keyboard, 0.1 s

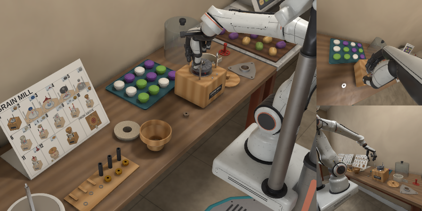R 156 1021 1540, -1 100 0, -22 0 98, 34, tips 21 39 177, 33 94 178, 9 94 178, -14 57 94, -30 56 85. Base. Camera 1275, 1 63 78, 100 -1 0

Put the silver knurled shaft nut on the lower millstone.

> a2 f2 s7 e4
